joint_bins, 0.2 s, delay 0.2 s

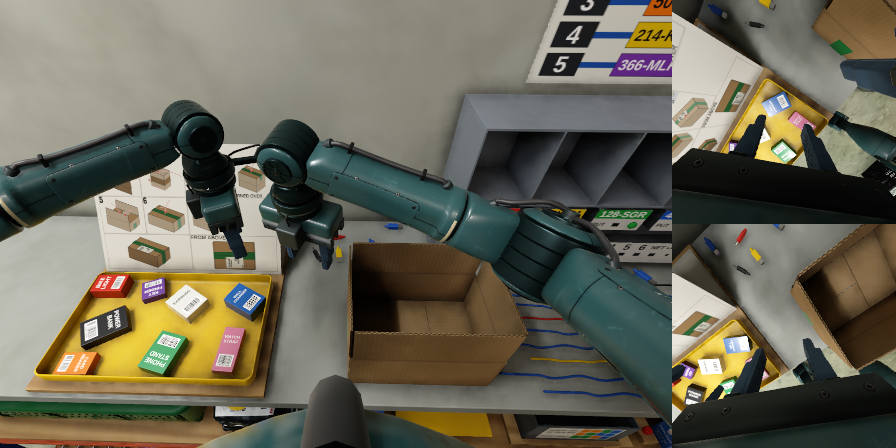R joints 68 2 -71 80 58 -104 94, 470 43 237, 10 -6 -99, -40 -91 1, 52. L joints 74 38 -77 91 79 -90 -19, 505 170 238, 2 -6 -100, -94 -34 0, 50. Torso joints 484. Base. Head 0 44. Camera 111 0 655, 72 0 -70, 0 -100 0

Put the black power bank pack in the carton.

128 128 128 127 128 128 128 120 128 128 128 127 128 128 127 115 128 129 155 134 128 128
